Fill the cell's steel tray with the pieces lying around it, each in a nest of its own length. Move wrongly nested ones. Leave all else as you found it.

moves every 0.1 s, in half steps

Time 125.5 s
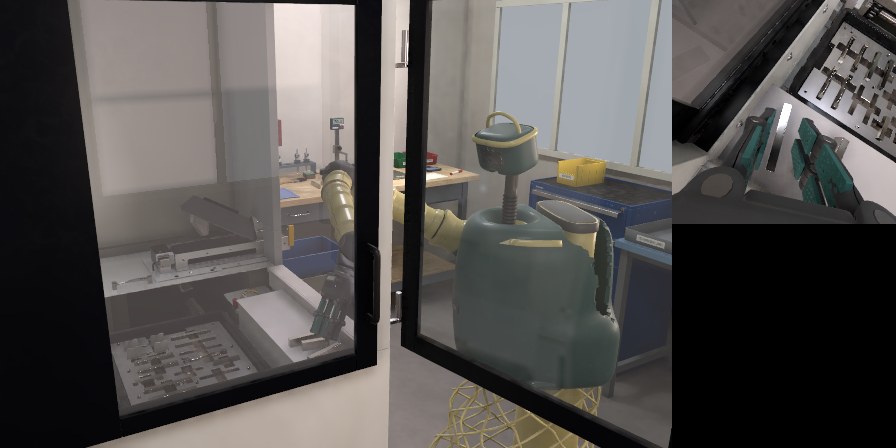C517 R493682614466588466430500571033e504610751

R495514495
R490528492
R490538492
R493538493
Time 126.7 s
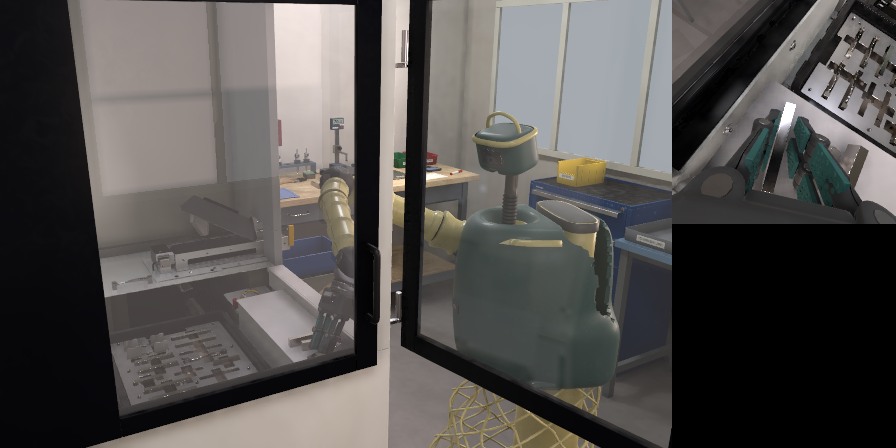C517 R491692612466588466430500571013e502614748

hold
R500498500
R500484500
R496470501
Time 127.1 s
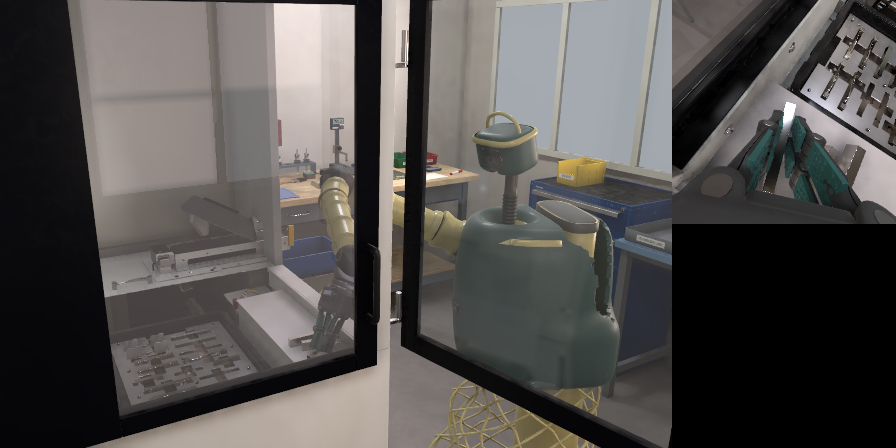C517 R491690612466588466430500571013e502614749

R480460502500502500500e504492509
R460458505500504500500e502498512
R435468510500508500500
R415476511498510500500
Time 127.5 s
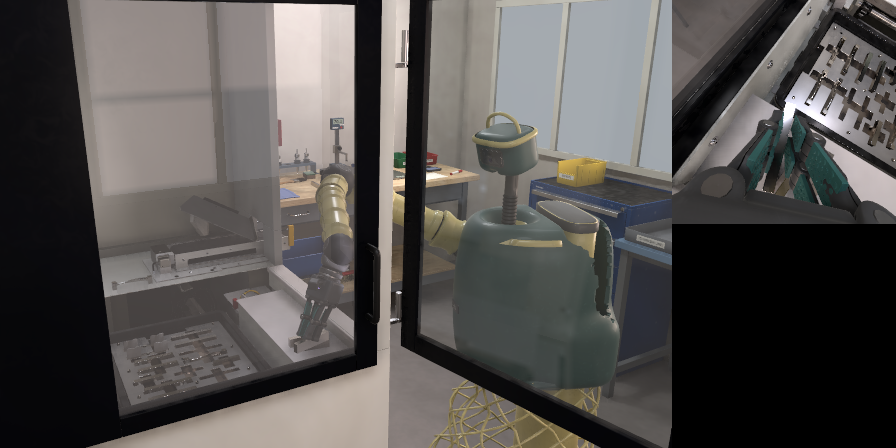C517 R480683614465588468433500574013e503613751

R402482511498510500500
R400490511500512502500
R402504511500512502500
R408518510500512502500
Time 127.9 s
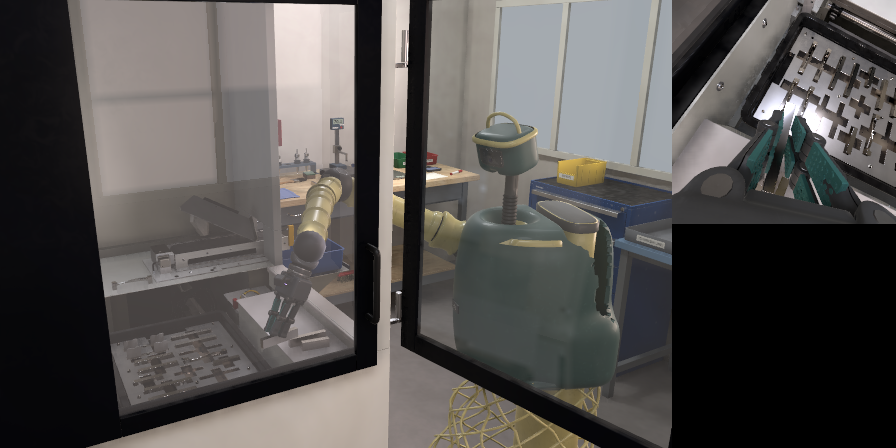C517 R461682616463588470438501579013e501616751

R413534511500512502500
R417546511500512502500
R421556510498510502500e479548487
R422562510498510500500e479552485
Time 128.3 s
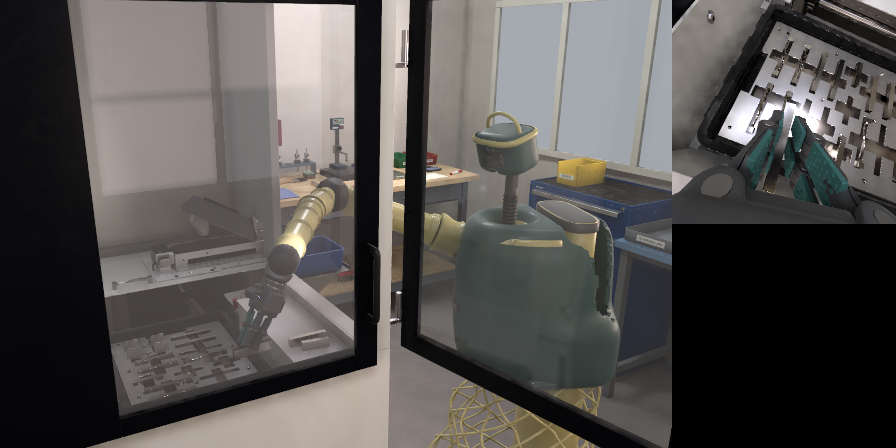C517 R440693619460588474446501584013e498624748

R428564509500510500500
R438560507500510502500
R450554505500508502500
R458548505500506502500
